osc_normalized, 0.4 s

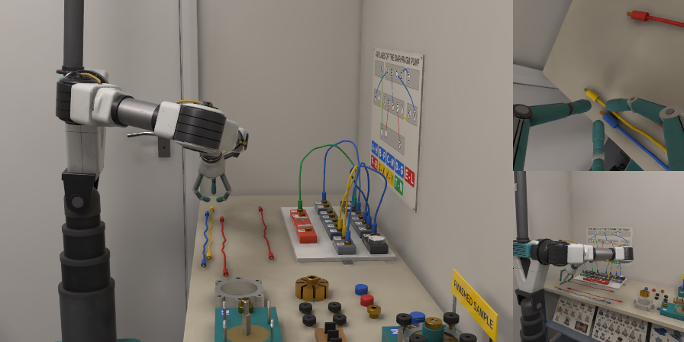R 381 96 64, 3 66 -75, -7 -75 -66, 22, tips 0 -17 199, 15 9 199, -15 9 200. Base. Camera 351 -1933 583, 8 97 -21, 100 -8 0

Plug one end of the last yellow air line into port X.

[-0.007, 0.007, -0.006, 0.003, -0.004, 0.016, 0.74, 0.000, 0.000, 0.000, 0.000, 0.000, 0.000, 0.000, 0.000, 0.000, 0.000, 0.000, 0.000]
